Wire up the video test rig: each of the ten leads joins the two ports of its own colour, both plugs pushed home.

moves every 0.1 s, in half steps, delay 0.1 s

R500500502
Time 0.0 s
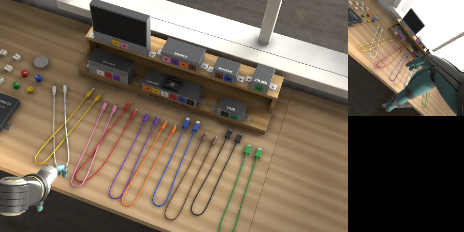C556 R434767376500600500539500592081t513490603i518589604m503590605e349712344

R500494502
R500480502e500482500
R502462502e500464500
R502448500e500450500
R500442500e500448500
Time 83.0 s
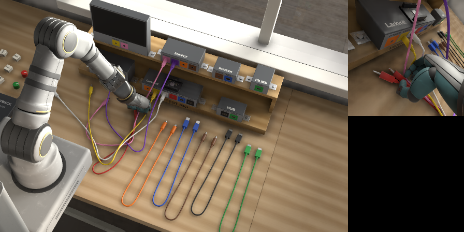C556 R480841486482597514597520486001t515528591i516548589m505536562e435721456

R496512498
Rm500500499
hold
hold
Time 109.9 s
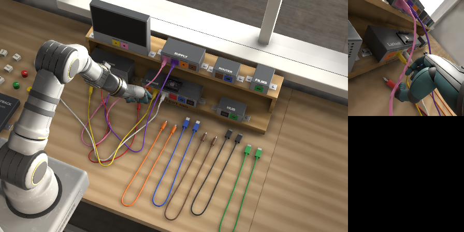C556 R482832488511599510599489495011t514522590i515556591m505536563e437724440

hold
hold
R501514506500492496500
R501528512499486492500
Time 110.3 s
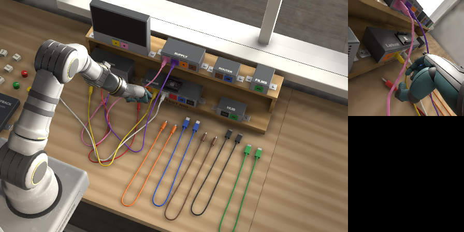C556 R482831488511599510599489496011t514522590i515556591m505536563e437724439

R501542512499484492500
R501548510501488494500
R502542504
R500534502
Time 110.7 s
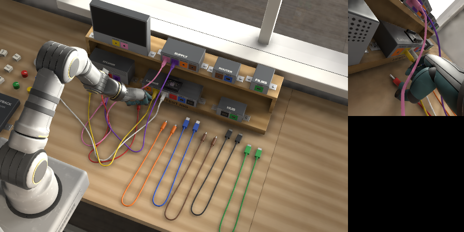C556 R482839490515598511599485503011t514522590i515556591m505536563e436728443

R502520500500498500500e509516505
Rt500503500i500498500
Rt500505500i500496500
Ri500496500
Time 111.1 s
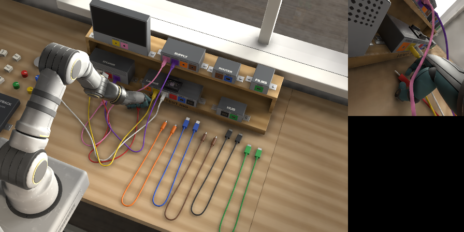C556 R482842490515598511599484504009t514524590i515555591m505536563e437732444

Ri500496500
Rt500502500i500496500
Ri500496500
Rt500502500i500495500
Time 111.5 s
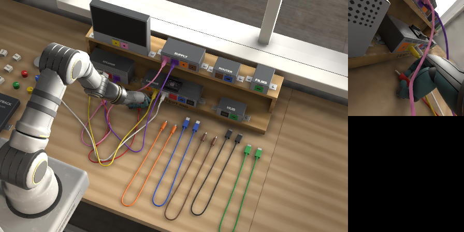C556 R482842490515598511599485504003t515528590i515550591m505536563e437732444

Rt500498500i500499500
Rt501506497i502493497m500500499
Rt502514492i503486491m500500497
Rt503520488i504482487
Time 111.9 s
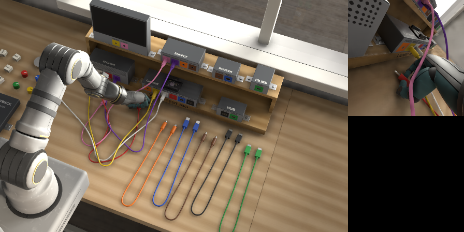C556 R482842490515598511599485504001t515528590i516548591m505536562e437732444

R500502500m500500497
R500504500m500500497
hold
Ri504482488m500500497
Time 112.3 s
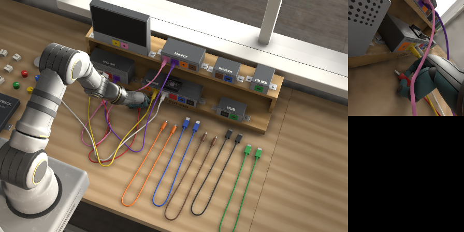C556 R482842490515598511599484504000t515529590i516547591m505537558e437732444

hold
hold
R502484498500502500500t502519489m500500498
R501464494500504502500
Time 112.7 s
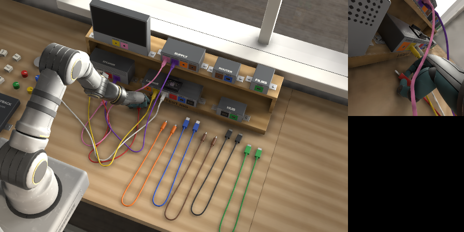C556 R482842490515598511599485504000t515529590i515547592m505537556e437732444

R507444485503510508500
R512438477504516516500i504481486m500501498
R517452470506524521500
R521474466507526525500
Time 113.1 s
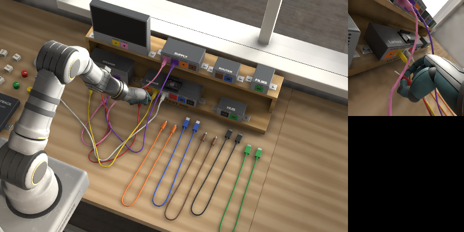C556 R483833487510599512599490497000t515530590i516547592m506537554e437725440

R527488465503524530500
R531492467501520532500
R537488464497518530500
R538484460495516529500
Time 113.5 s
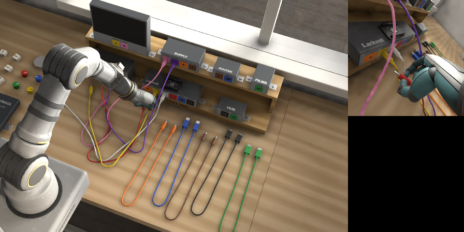C556 R487830481494599514598509482000t515529590i516547592m505538553e443720433

R539478450496522524500
R539478444502528520500
R543484445508524517500
R546492457510516515500
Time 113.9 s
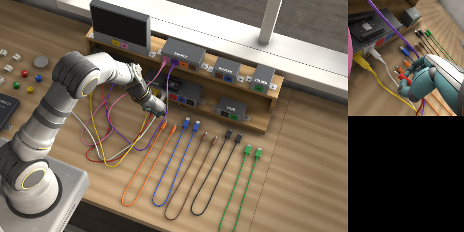C556 R494827472482597515592522468000t515529590i516547592m505538553e450718425

R542506480509506511500
R532516501507500507500
R519516508504498504500
hold
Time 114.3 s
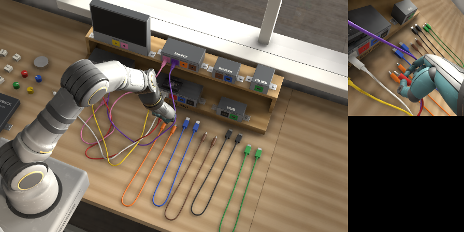C556 R501828469475595521589531467000t515529590i516547592m505538553e456720420

hold
hold
hold
hold
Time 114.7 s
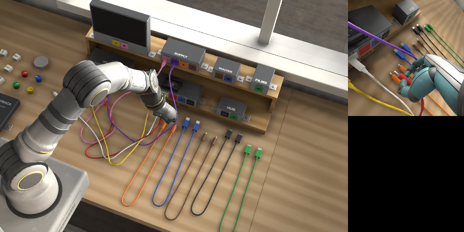C556 R501828469476595522589531467000t515529590i516547592m505538553e457720420

R505508514498500498500
R513514529496502496500
R516522543493502495500e513540531
R521522550495504494500
R521516550
